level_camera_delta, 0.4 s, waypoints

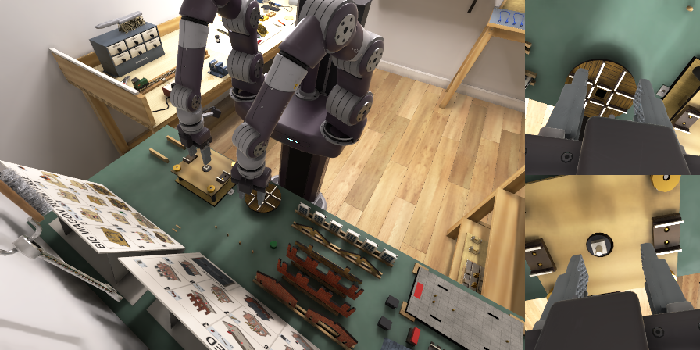R -205 628 601, -1 100 1, -82 -1 57, 54. L -26 615 427, -1 100 2, -93 -2 36, 47. Base. Camera 1508, 1 77 64, 100 -1 0

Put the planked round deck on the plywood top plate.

R589511439499500498500 L555501434499583500496 B500500500
